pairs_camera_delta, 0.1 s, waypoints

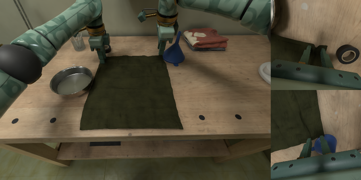R 111 -179 520, 4 49 87, -1 -87 49, 27. L -154 -150 565, 0 64 77, -1 -77 64, 31. Base. Head 0 50. Camera 1234, 0 -64 -77

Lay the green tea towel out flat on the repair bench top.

R: position x=+0 y=+15 z=-13 rotation rx=-0.6 ry=-0.1 rz=+0.1 | L: position x=+0 y=+1 z=+2 rotation rx=+0.0 ry=-0.1 rz=+0.0 | base forward=+0 left=+0 turn_left=+0.0 | head pan=+0.1 tilt=-0.4
